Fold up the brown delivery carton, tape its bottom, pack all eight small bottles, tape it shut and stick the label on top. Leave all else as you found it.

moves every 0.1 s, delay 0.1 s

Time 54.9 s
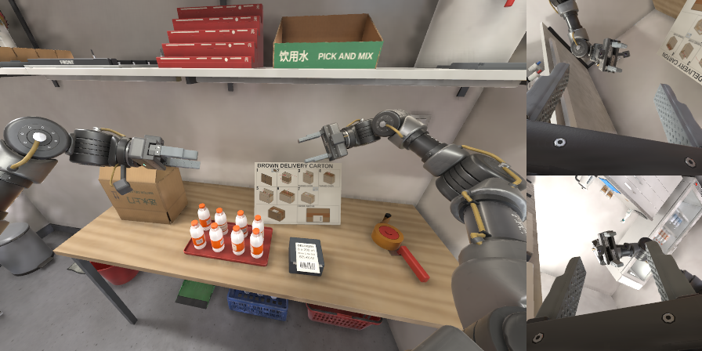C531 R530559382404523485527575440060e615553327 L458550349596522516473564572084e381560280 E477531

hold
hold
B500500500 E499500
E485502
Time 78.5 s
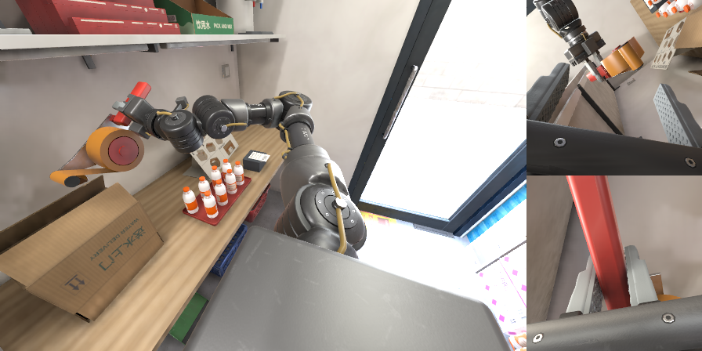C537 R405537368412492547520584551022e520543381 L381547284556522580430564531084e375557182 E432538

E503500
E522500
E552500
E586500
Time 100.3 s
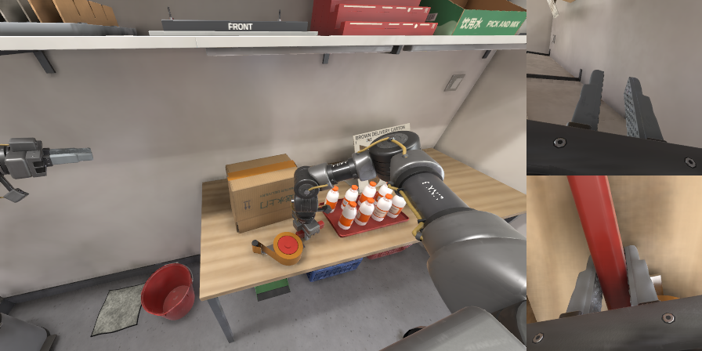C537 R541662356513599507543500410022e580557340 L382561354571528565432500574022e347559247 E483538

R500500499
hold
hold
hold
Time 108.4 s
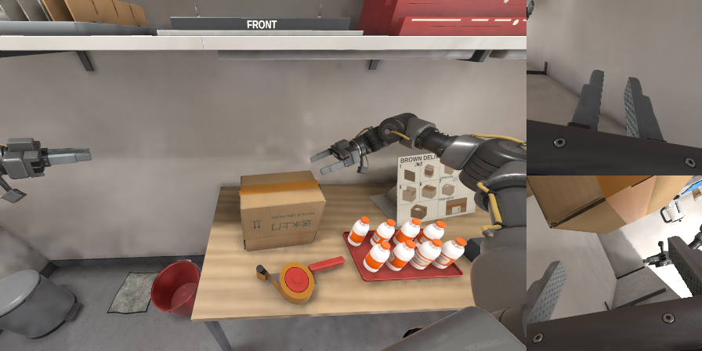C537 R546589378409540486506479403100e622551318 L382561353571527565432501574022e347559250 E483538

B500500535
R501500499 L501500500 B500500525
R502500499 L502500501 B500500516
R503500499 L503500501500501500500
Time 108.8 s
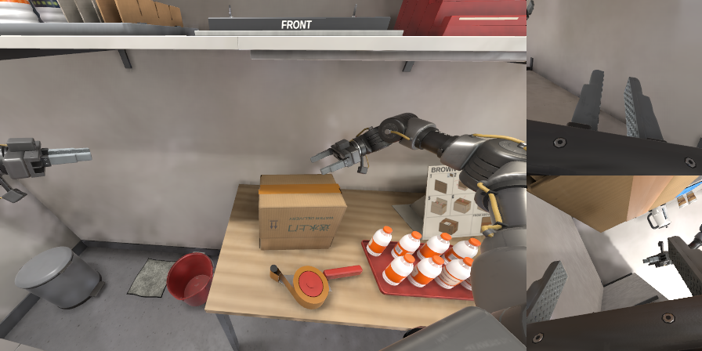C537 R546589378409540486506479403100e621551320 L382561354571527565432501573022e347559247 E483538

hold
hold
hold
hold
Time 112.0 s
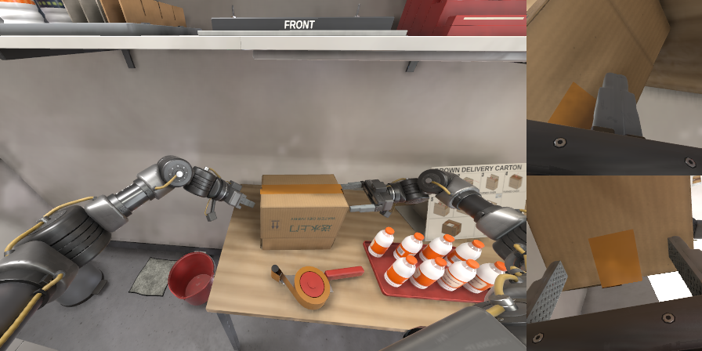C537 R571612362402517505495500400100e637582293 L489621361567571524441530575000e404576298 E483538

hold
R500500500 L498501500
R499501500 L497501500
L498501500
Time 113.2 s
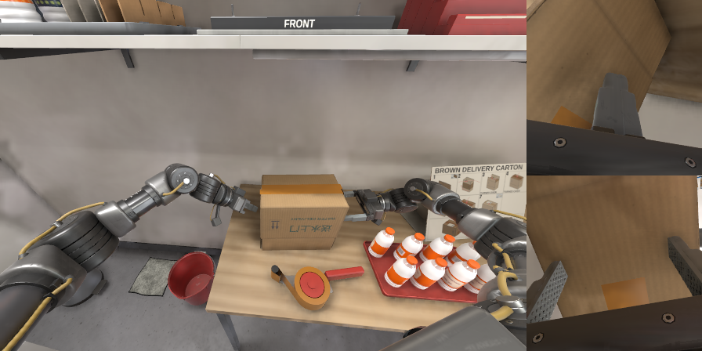C537 R567625362401517503497500400100e633587297 L494627362567571524441530575000e408580298 E483538

R489499499 L511499499
R492498500 L508498499
R493490500 L507489499
R494480500503499500500 L507479499
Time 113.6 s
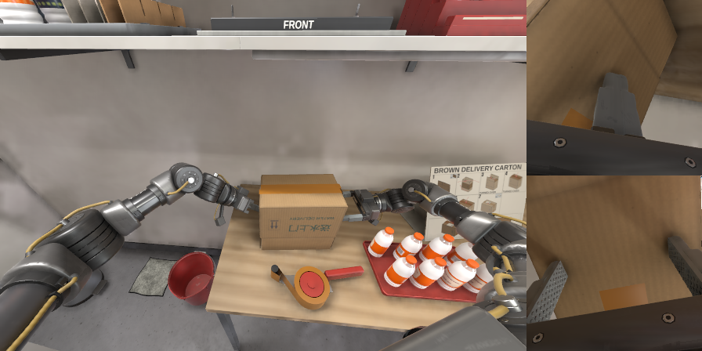C537 R566624362402517504496500400100e633588296 L494626362565571525440530574000e409579298 E483538

R494476499513499500500 L507474498
R493478498525499500500 L507476497
R492483498533499501500 L506482497
R492488499536499501500 L506487497500500498500
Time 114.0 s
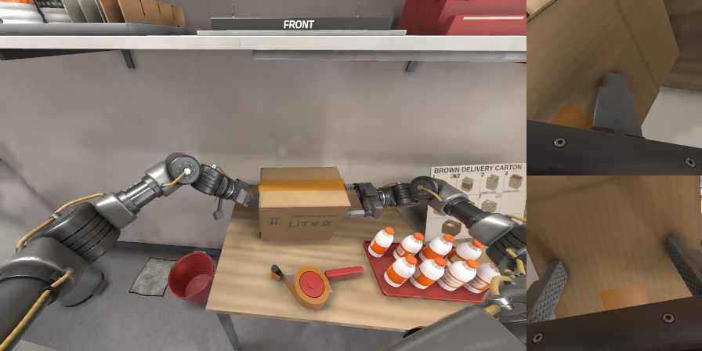C537 R565615362402516508497528404100e637586291 L494618362565571525440529574000e408574300 E483538

R491494499538498501500 L505493496
R490497499538498501500 L504496495500500498500
R489499498538498501500 L502498494
R488499498538498502500 L502498494500500498500e494500498
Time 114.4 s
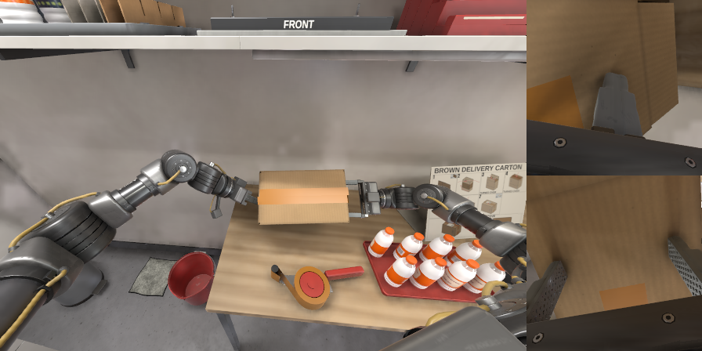C537 R564614362401509513498576435100e639587286 L492616360565571526438530573000e405574299 E483538

R488499498538498502500 L502499493500499499500e494502497
R488499498538498502500 L502498493e495503497
R487499498537498502500 L501499493500500498500e495505497
R487498498537498502500 L501499494500500498500
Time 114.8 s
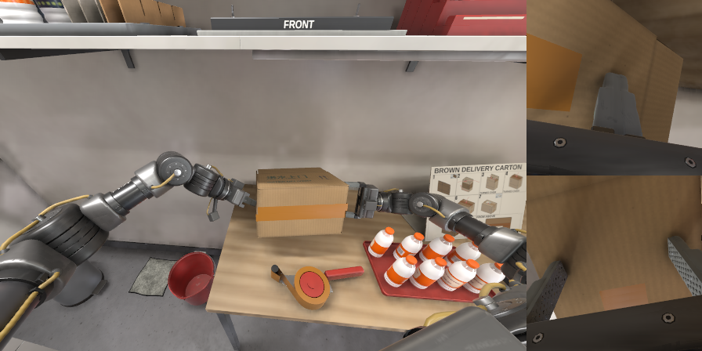C537 R562614362401501513497597474100e638589286 L490616359564571528437529572000e402575298 E483538

R487498498538497503500 L501499493500499498500
R486499497538495503500 L501498493
R486499497538492502500 L501498493500499498500
R486499497538490501500 L501499494
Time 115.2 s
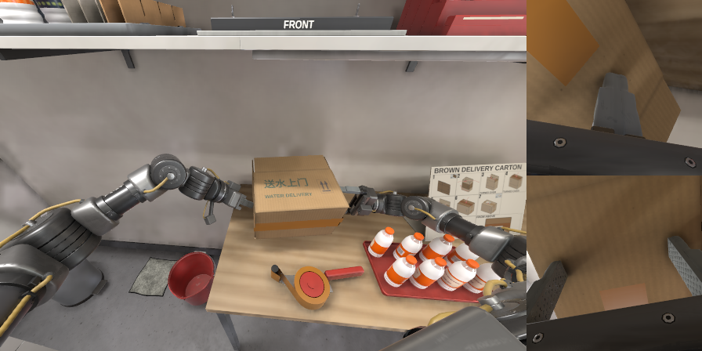C537 R559614361400493505495597525100e636589290 L488616356564571529435529570000e399576296 E483538

R486499498539489499500 L502499494500500499500
R487499497538490498500 L502499494500500499500
R488499497538491497500 L503499494
R489500497539491497500 L503500494499500498500
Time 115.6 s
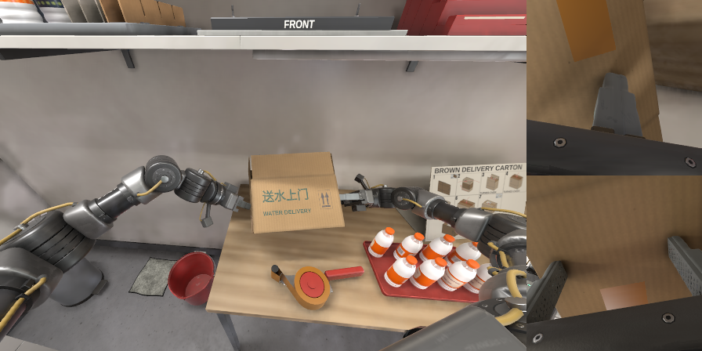C537 R557614360401498488490571569100e632582301 L486616354563572530434529569000e396577294 E483538

R490507498539492496500 L504506495
R491516498538494495500 L504514497500500498500
R492530498536496496500 L506528498
R493542499533497497500 L507540498
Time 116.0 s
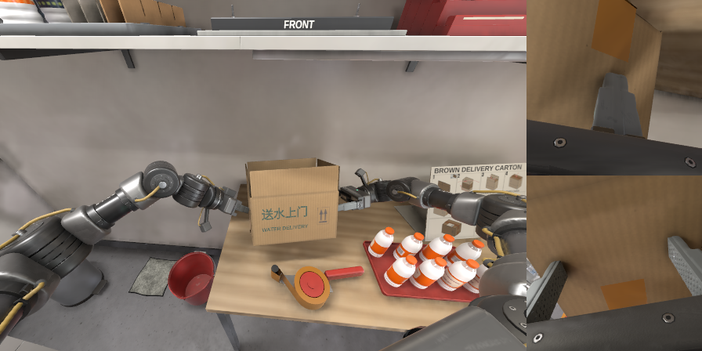C537 R556620360402512483487528595100e631574306 L485622354563571531433530568000e395581293 E483538

R493553499521498498500 L507552498
R494555499509499499500 L506554499
R498539499 L501538498
R505517500 L494515498
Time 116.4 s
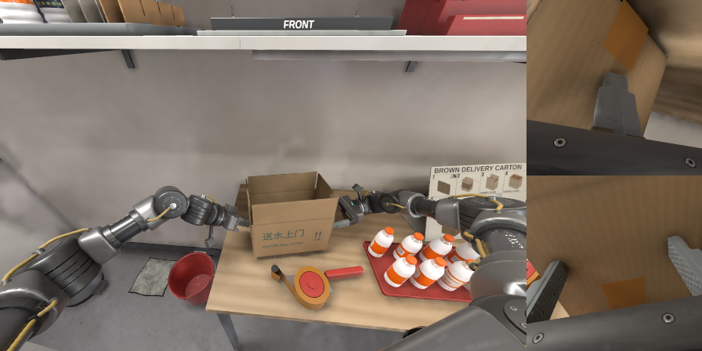C537 R556639360403516484485510598100e625582310 L484642353564571530434530568000e397592289 E483538

R516504501 L483503497e486499493
R525500502 L475500497
R520500502 L480500497
L491500499
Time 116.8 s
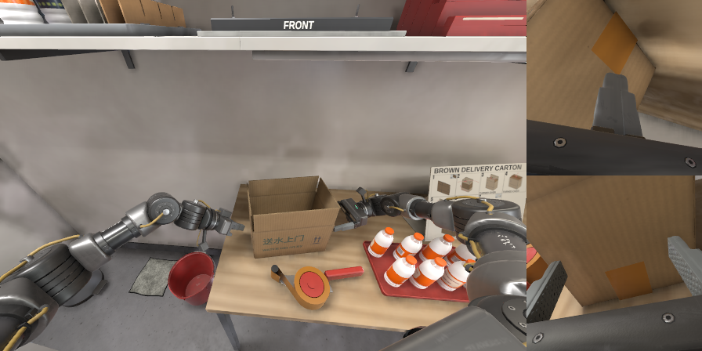C537 R563640361403517484486510598100e625582310 L477642352564571531434530569000e391592286 E483538

R501500500
hold
hold
R502488503501501498482 L490492502501502500500
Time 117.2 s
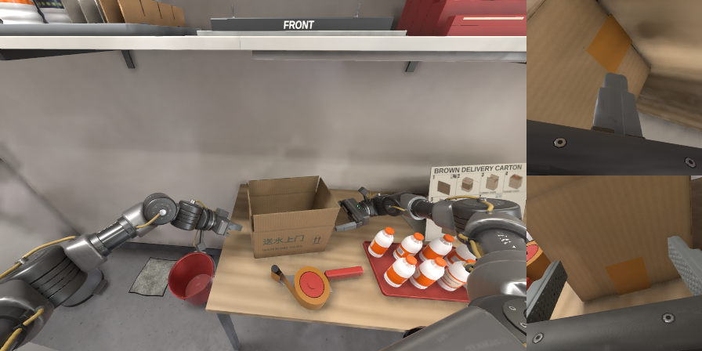C537 R563640361403517484486510598100e624582310 L477642352564571530434530569000e391592286 E483538

R503475507502501496463 L480483505502505501500
R505460512502502494500 L472467507503508502500
R505452514501502492461 L472455507504511503500
R506445516501503490500 L480444506505513505500
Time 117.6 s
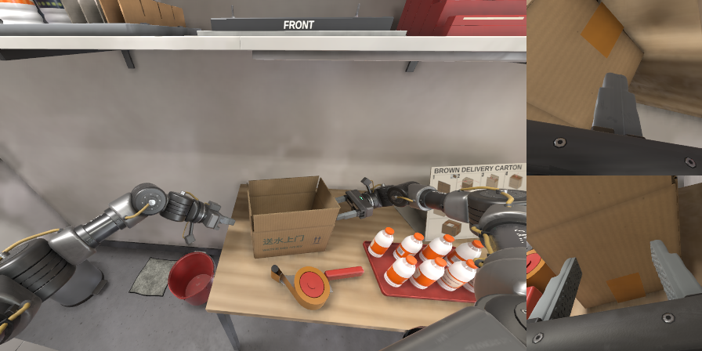C537 R565624366404526487489509599047e629570309 L467628355565571526442525578000e386583287 E483538

R505443517501503488471 L493441503504513506500
R502443517500504485500 L508441499504513506500
R497444515499504482480 L520443497504512507500
R487452509498504478500e493460507 L531449494503511508500e525452519
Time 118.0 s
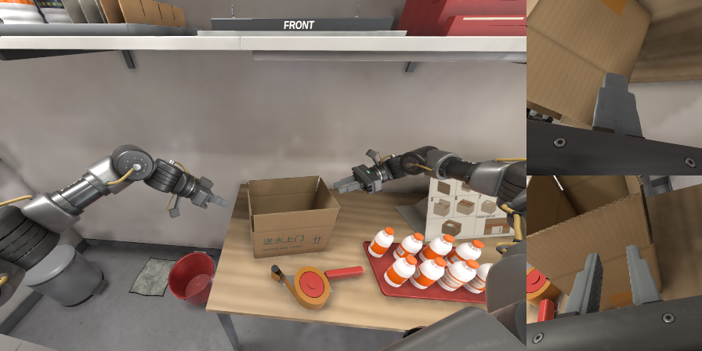C537 R566604372410543492496511599011e631552309 L469608355563575520453517587000e388565293 E483538

R478460504499504475489 L539454493503511508500e533452520
R467473497501503472500 L547464491503511508500e538451517
R458484491503502471500 L553474490503510509500e546458516
R452495486505502473500 L557486489503508509500e553470515
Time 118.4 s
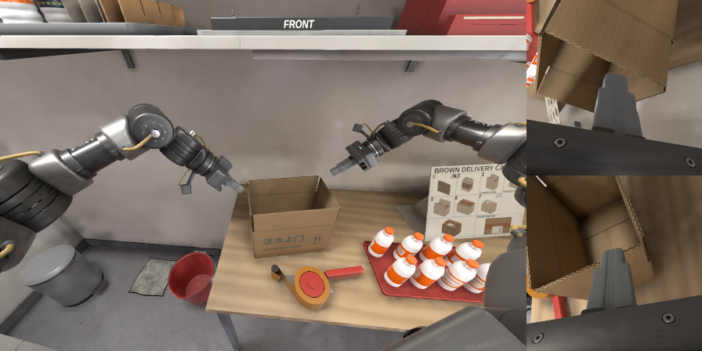C537 R551592371435576497506509599000e626538313 L490591351556582514466507594000e403546300 E483538

R451500484507501478500 L556497490503507509500e554479512
R458503485506500485500 L547505492503506508500e546488508
R468503489505499492500 L534507494502504505500
R481502493 L519505496501502503500
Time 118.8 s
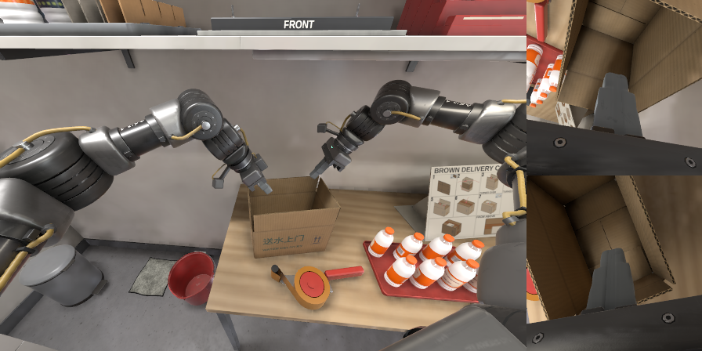C537 R537593366450586503507501600000e617531320 L506593348549586513473501596000e422540304 E483538

R492501497501500500500
L500500500
hold
hold
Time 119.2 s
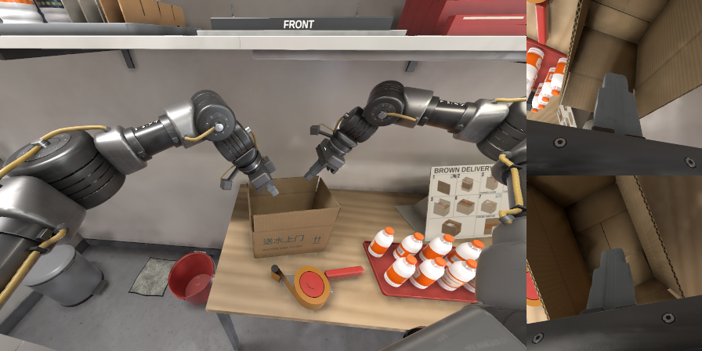C537 R535593365450586504507500600000e616531320 L508593348548587513473500596000e425539304 E483538

hold
R482513505 L516513494
R466526510500499500500 L531527488500499500500
R459535510 L538536489
R465534509 L533534494
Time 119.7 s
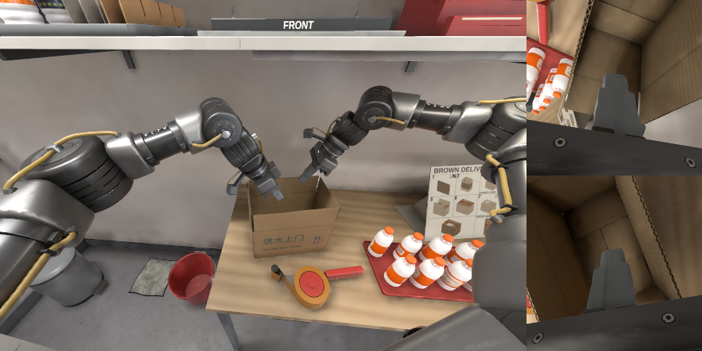C537 R527599368450587503507500600000e608534327 L515600345548587513473500596000e431545306 E483538

R475526514 L525525487
R484517521e478505513 L516516476
R491507526 L508507472
R494503526 L503503474
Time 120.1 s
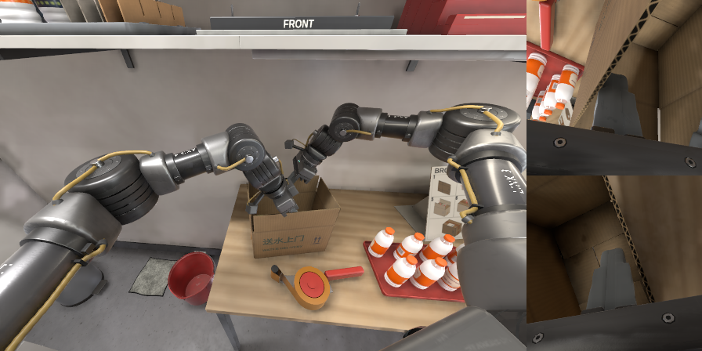C537 R518609375450587503506500600000e599537332 L524609337548587514472500596000e435551306 E483538

R496504527 L503504474
R497508528 L504508472
R498513527 L505515471
R498513523 L503516475
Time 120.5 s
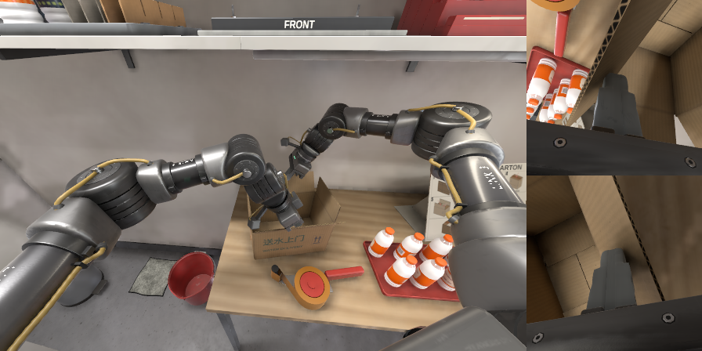C537 R516612383450587502506502600000e592539336 L525612330548586515471499596000e433555305 E483538

R501498506 L500500492
R505481486 L496483513
R511478469 L490479530
R518486460 L483487538e493484500
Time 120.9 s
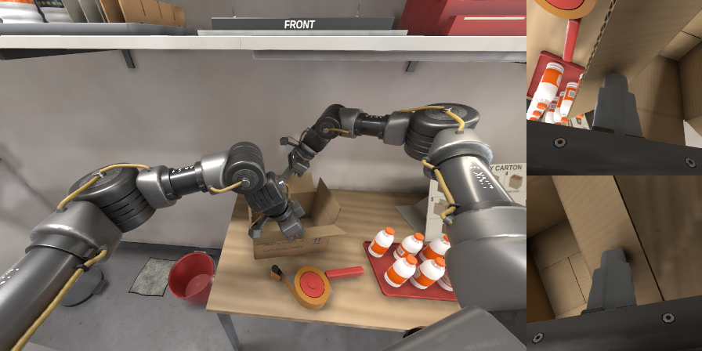C537 R518609381450586503507500600000e596537334 L525609331548587514472500596000e433553306 E483538

R531495463 L469495538
R544499468 L455500533
R552502470 L447502530
R553502469 L446502529
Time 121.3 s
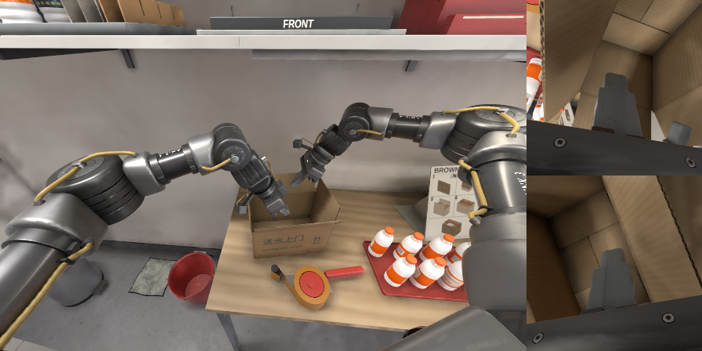C537 R531608369450586504507499600000e614538323 L511608343548587513472501596000e423550305 E483538

R552501474e542503465 L449501524
R549501482e533503469 L452501517
R541503492 L458503508
R534507500 L465507501
